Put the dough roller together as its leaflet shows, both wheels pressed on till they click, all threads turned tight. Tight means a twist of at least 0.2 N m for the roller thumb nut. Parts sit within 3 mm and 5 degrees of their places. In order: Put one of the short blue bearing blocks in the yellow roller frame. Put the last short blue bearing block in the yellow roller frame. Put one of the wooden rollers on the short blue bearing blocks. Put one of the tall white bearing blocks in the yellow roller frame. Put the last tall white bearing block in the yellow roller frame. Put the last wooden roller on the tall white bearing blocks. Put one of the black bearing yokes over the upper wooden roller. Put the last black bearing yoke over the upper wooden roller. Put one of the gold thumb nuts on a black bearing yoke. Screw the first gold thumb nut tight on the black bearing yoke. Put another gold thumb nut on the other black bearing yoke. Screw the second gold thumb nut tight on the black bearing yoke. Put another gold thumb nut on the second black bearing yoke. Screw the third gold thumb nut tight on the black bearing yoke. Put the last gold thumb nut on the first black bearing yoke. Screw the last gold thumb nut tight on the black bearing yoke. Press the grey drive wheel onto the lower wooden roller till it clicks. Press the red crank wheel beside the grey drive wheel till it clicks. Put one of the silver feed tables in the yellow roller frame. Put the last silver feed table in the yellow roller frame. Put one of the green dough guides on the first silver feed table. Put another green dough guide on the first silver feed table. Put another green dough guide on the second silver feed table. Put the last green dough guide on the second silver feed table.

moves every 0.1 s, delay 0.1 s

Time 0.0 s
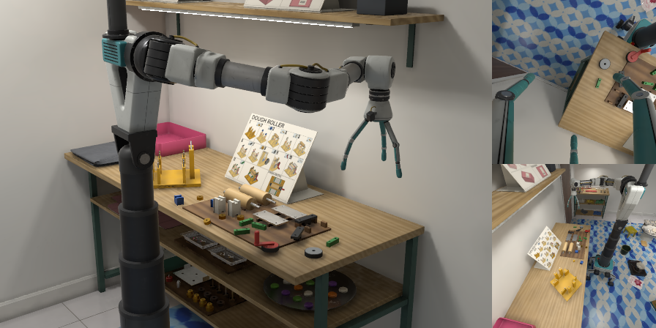C517 R595643700500600500445500584175t500404700i583548700m417548700e534571630

R498499500
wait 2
Re500503500
hold
Re501506501
R499498501e501507501
Re501509501
R498498501e501510501
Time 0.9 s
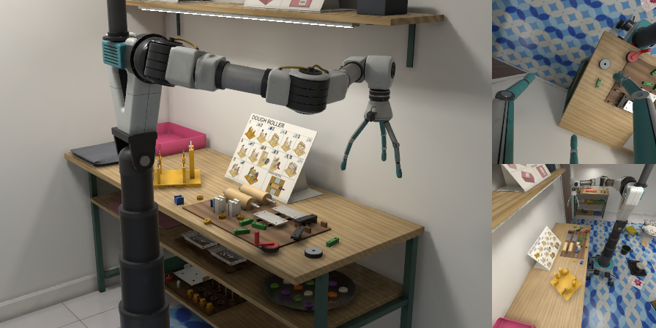C517 R595644700500600500445500584175t500404700i583548700m417548700e534572630

Re501511500
Re501512500
Re501513500
Re501514501
Re501515501
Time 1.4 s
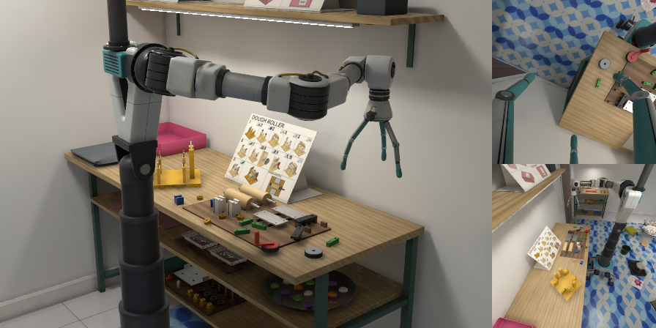C517 R595643700500600500445500584175t500404700i583548700m417548700e535576630

R499498500e501516501
Re502518502
Re502519503
Re502518502
Re502518503
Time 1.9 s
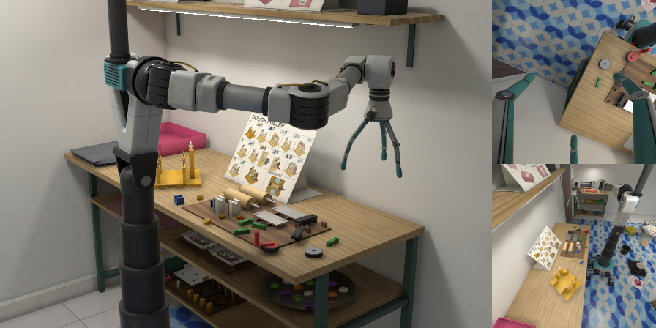C517 R595643700500600500445500584175t500404700i583548700m417548700e535583630

Re502518503
Re502517503
Re502516503
Re502515502
Re503517503
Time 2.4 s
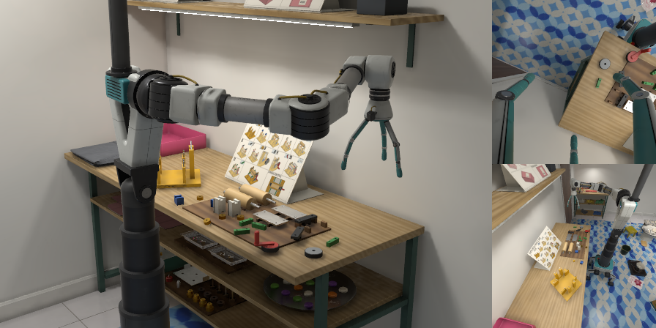C517 R595643699500600500445500584175t500404700i583548700m417548700e536589631

Re503519504
Re503520504
Re504520505
Re504521505
Re504522505
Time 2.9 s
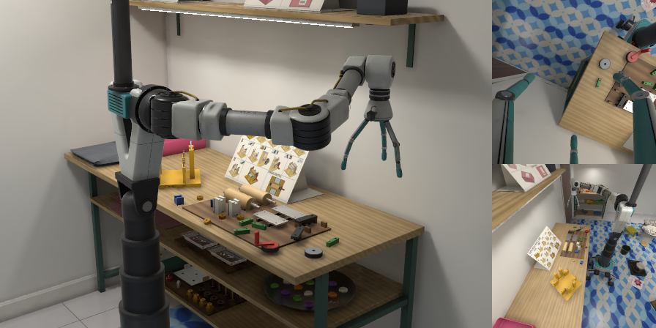C517 R595643700500600500445500584175t500404700i583548700m417548700e537596632

Re505522506
Re505522506
Re505521506
Re505519505
R498499500e504514503
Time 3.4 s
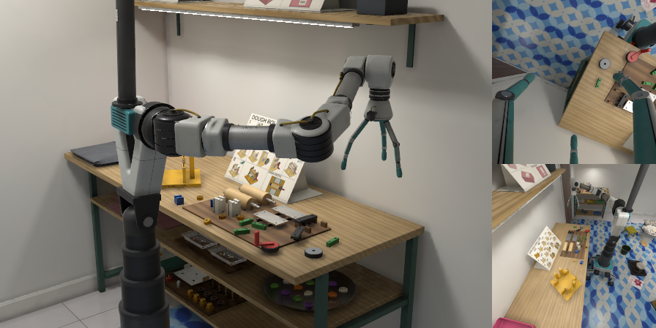C517 R595643700500600500445500584175t500404700i583548700m417548700e539604635

Re504511502
Re503508502
R498499500e502505500
Re502505501
Re502505500
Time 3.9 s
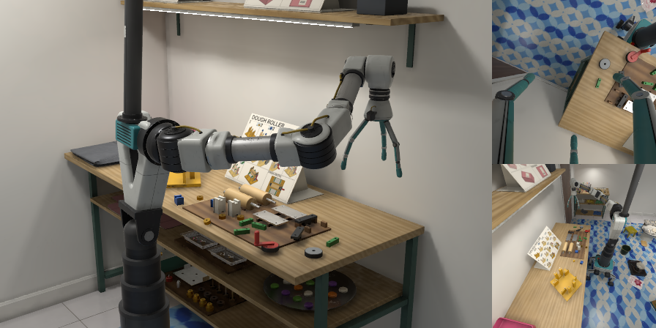C517 R595643700500600500445500584175t500404700i583548700m417548700e540608636

Re502505501
R498500500
hold
hold
R498501501
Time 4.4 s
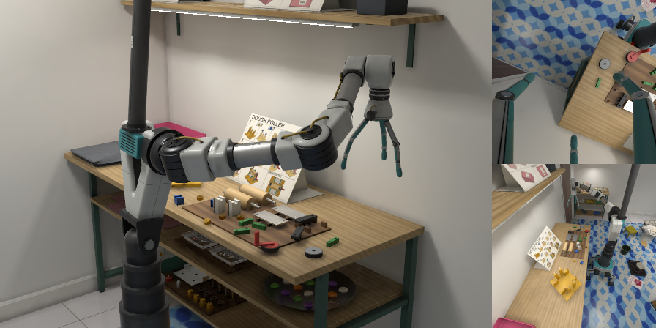C517 R595643700500600500445500584175t500404700i583548700m417548700e541609636

hold
hold
hold
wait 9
Rt500504499i496498499m504498499
Rt500515503i486492504m514492504
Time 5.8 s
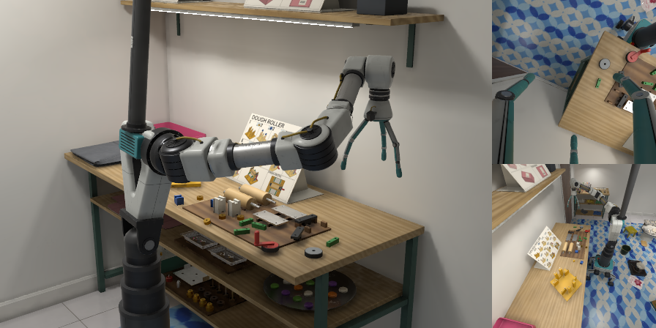C517 R595643700500600500445500584175t500404700i583548700m417548700e541609636

Rt500527506i476486506m524486506
Rt500527505i476486505m524486505
Rt500522503i476486504m524486504
Rt500514500i476486502m524486502
Rt500512499i476486500m524486500
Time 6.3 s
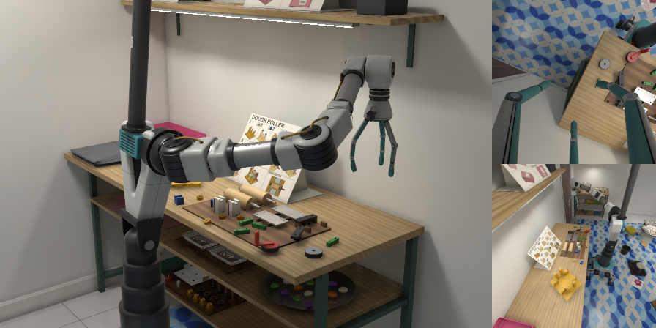C517 R595643700500600500445500584106t500439705i551529706m449529706e541609636

Rt500509498i476486498m524486498
Rt500509498i481489497m519489497
Rt500509497i486492496m514492496
Rt500510497i490494496m510494496
Rt500508497i493496496m507496496
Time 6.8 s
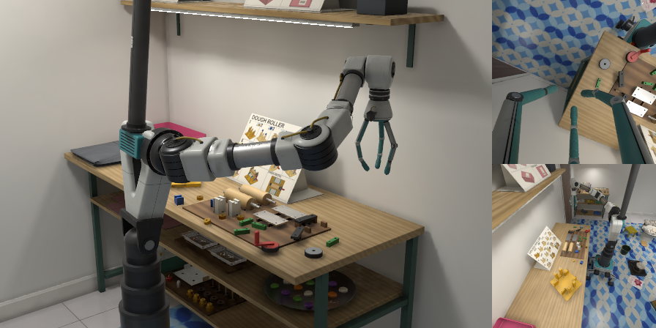C517 R595643700500600500445500584045t500455702i519511703m481511703e541609636

Rt500505498
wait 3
R497499500
R496498501
hold
hold
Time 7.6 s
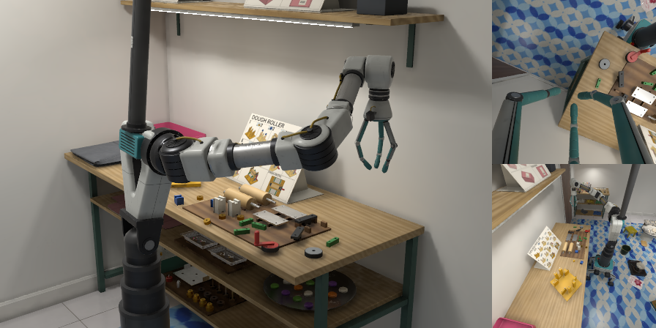C517 R595643700500600500445500584033t500462699i513508700m487508700e541609636

hold
hold
B499502500
B497509501
B493518502
B489528503
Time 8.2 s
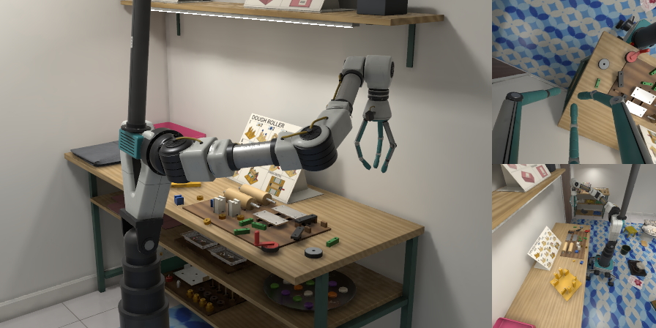C517 R594643700499600500445499584033t500462699i513508700m487508700e540609637

B486537505
B483545506
R497498503 B480550506
B478555507
B477559508
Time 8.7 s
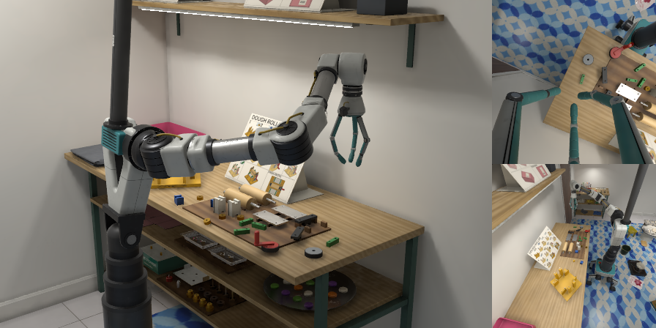C517 R575643717500600500444500583033t500462699i513508700m487508700e523609653

B476562508
B475564508
B475564508
B476561508
B477558507
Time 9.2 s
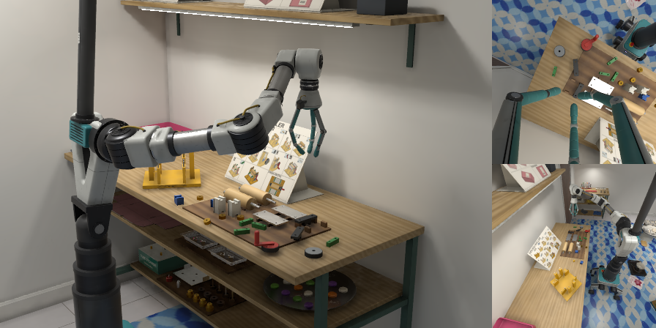C517 R545643743500600500441500581033t500462699i513508700m487508700e495609677

B479554507
B481548506
B484540505
B487533504
B491524503
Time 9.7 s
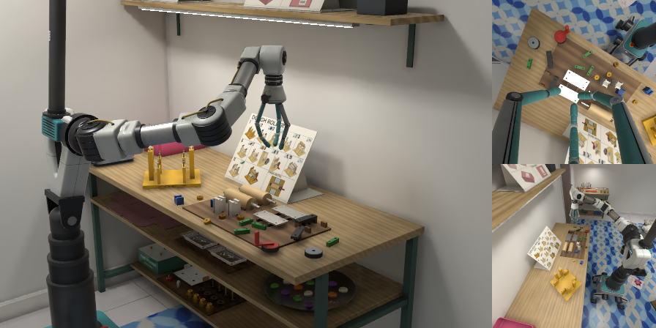C517 R519643763500600500439500580033t500462699i513508700m487508700e471609695

B494515502
hold
hold
hold
hold
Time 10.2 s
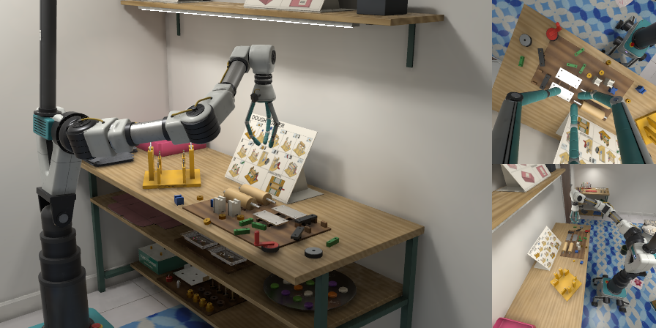C517 R513643768500600500439500579033t500462699i513508700m487508700e465610700

hold
hold
hold
hold
hold
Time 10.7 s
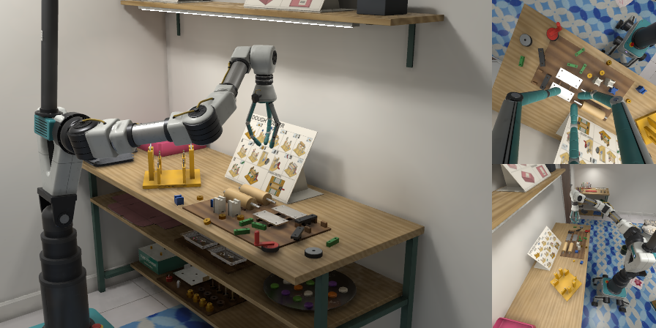C517 R513643768500600500439500579033t500462699i513508700m487508700e465609700

hold
R497494501e499496501
R494491502e498490500
R487495507500498500500e497488498
R477504513500495500500e495488493
R464519521500489500500e494490489
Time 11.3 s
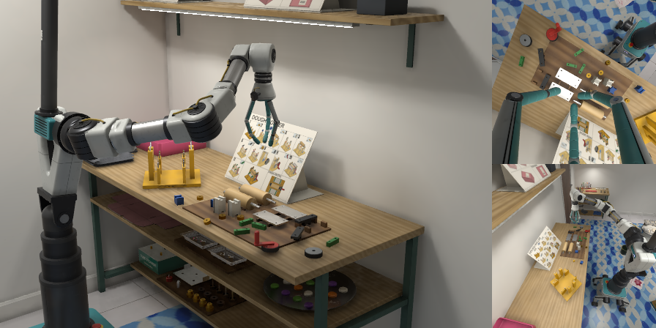C517 R512641769500600500439500579033t500462699i513508700m487508700e464607700

R452530527500484500500e496498489
R442539532500478500500e499506492
R437543535500474500500e502512497
R434545536500470500500e504513503
R434545537501468501500e506513508
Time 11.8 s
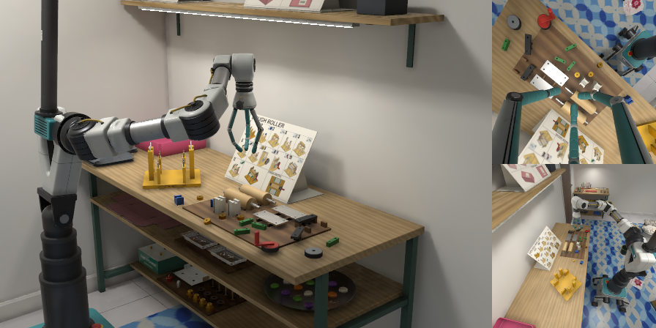C517 R495653779500600499423501563033t500462699i513508700m487508700e463606697

R434546537501466501500e506514513
R434545538501465501500
R433545537500464501500
R433545537500465501500
R433545537500465501500e509513535
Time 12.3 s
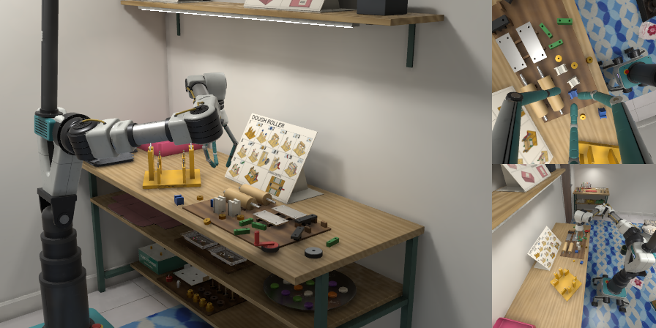C517 R470671794501600499403501523033t500462699i513508700m487508700e466610704

R434545537501467501500
R434545537501469501500e508523544
R435545537501472500500e506526550
R439543535501476500500
R445539530501481500500
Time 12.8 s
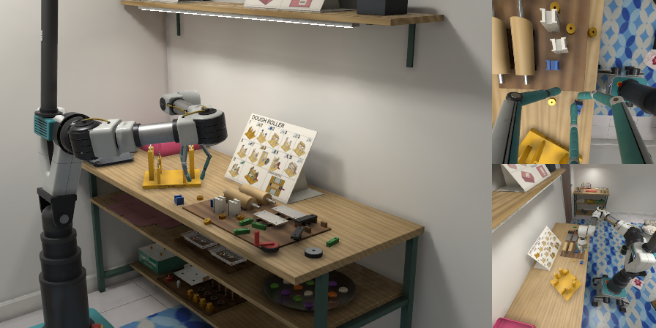C517 R444689808500600499402500478033t500462699i513508700m487508700e469617721

R459534522501487501500
R474529513
R487520506
hold
R497504501
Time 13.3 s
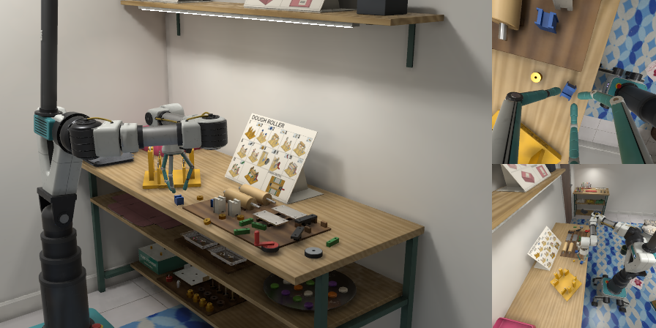C517 R429702817500600500408500461033t500462699i513508700m487508700e469625735

R498502500
hold
hold
R499500500
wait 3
R501504501
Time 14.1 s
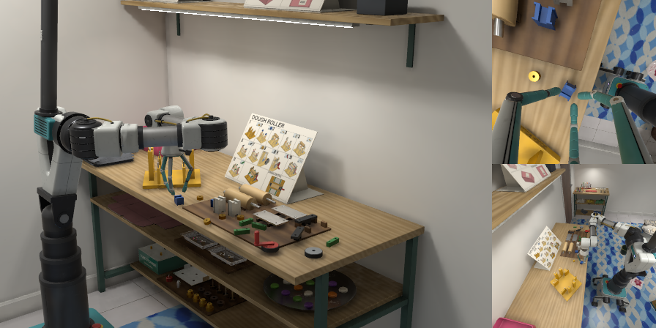C517 R429703817500600500408500461033t500462699i513508700m487508700e469626735

R502510502500501499500
R502518502
R502524502
R502522502500501500500
R501518501
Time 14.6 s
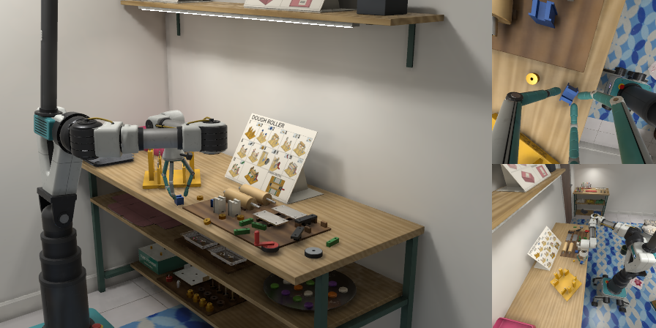C517 R430709818500600500407500462033t500462699i513508700m487508700e469628735

R501511501
hold
hold
hold
hold
Rt500506500
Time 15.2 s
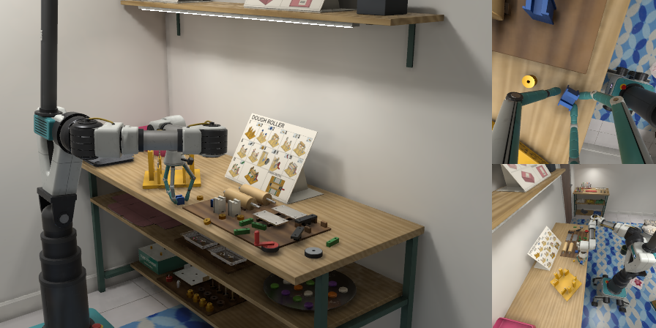C517 R431713818500600500407500463033t500462699i513508700m487508700e469631735

hold
Rt500506500
Rt500506500
Rt500506500
Rt500505500
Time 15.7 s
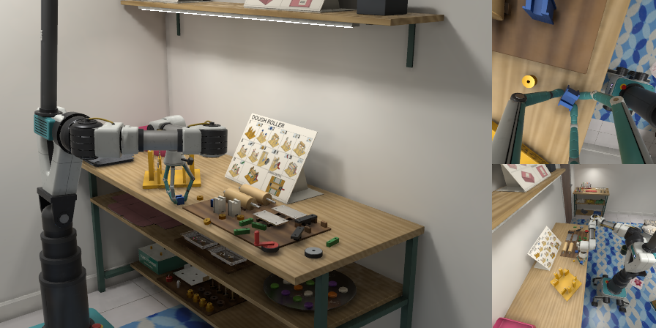C517 R431713818500600500407500463028t500470700i513508700m487508700e469631735

Rt500505500
Rt500506500i501498500m499498500
Rt500506500i501497500m499497500
Rt500508499i501496499m499496499
Rt500510498i500495499m500495499
Ri500494499m500494499
hold
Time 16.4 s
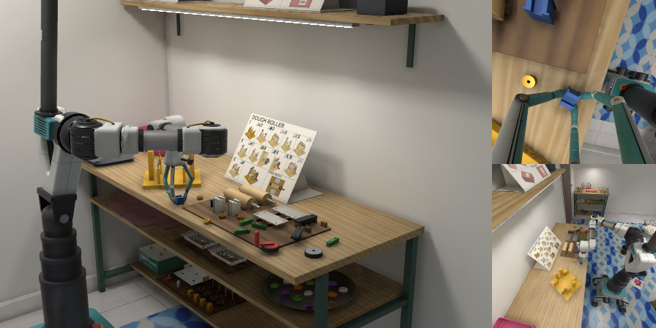C517 R431713818500600500407500463027t500473701i514509699m486509699e469631735

hold
R499494500
R499488500
R499481500e500487499
R499477500
R499481500
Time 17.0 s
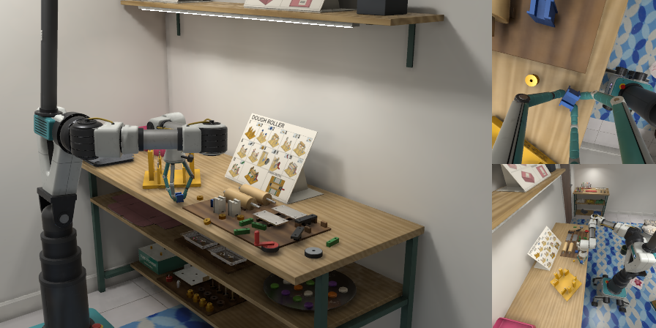C517 R431709818500600500407500463027t500473700i514509699m486509699e469630735

hold
hold
hold
hold
hold
R498492502
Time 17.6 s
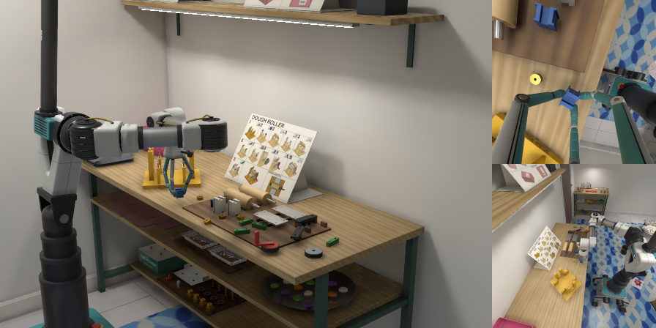C517 R431705818500600500407500463027t500473700i514509699m486509699e469627735

R496485505
R489476518500501499500
R481470532500503499500
R473464548500504499500
R467460559500506499500e483475563
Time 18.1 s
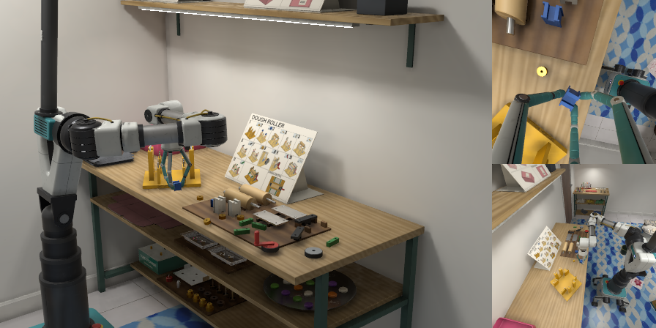C517 R428698824500600500407501464027t500473700i514509699m486509699e469623740

R463457565500507499500e477472568
R462456567500509499500e471472569
R461456568500510499500e466472567
R461456568500510499500
R461455568500510499500
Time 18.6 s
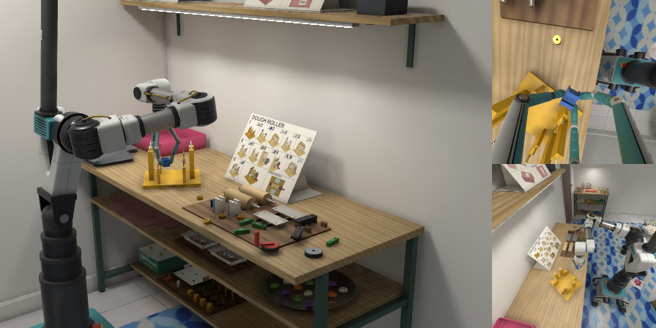C517 R415682849502600500403501475027t500473700i514509699m486509699e459613767

R461455568501509499500
R462457566501509499500
R464461563501508499500e444481553
R469473553501506500500e450485543
R475488541501504500500
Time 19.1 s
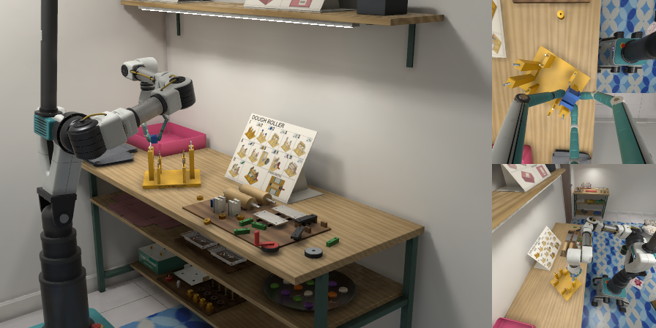C517 R400665876502600499401502487027t500473700i514509699m486509699e440604792

R484508526501503500500
R492523514501503499500
R497531506
R499529501
R499521500
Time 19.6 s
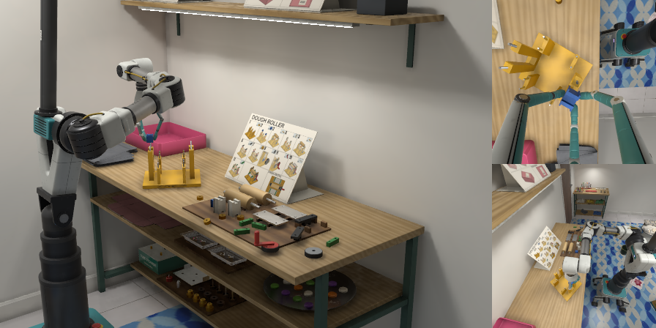C517 R396670885503600499400503491027t500473700i514509699m486509699e430604801

R499512499
hold
hold
hold
hold
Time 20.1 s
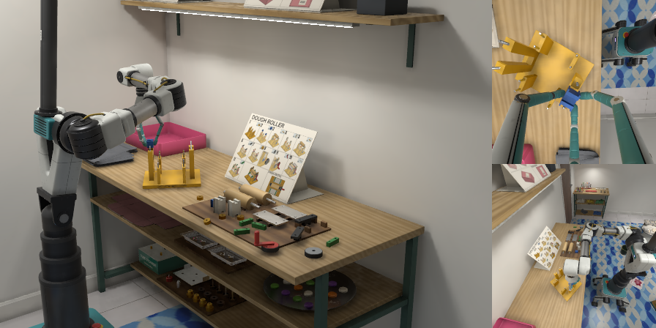C517 R396674884503600500400503491027t500473700i514509699m486509699e431607801

R499500500
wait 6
R498503499
R498505498500499499500
R498506498
hold
R499503500
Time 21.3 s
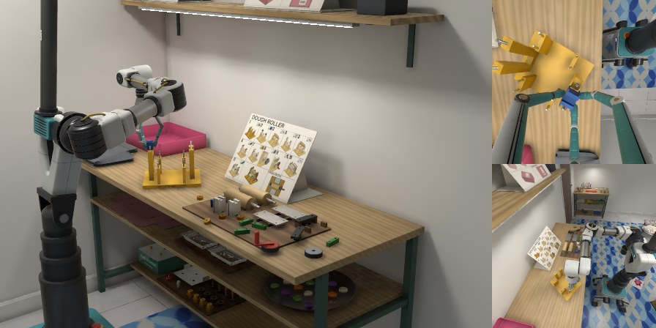C517 R396676884504600500401504490027t500473700i514509699m486509699e431608801

R499503500
R499503500
R498503500
R498502499
hold
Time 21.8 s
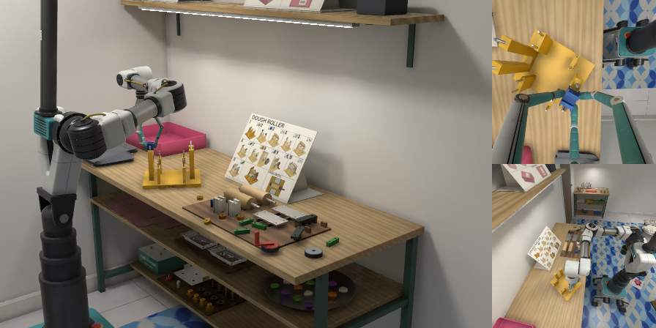C517 R396677884504600500401504490027t500473700i514509699m486509699e431609801

hold
R499500500
R499500500
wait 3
R499507500
R499515500e500506502
R499526499e502511501
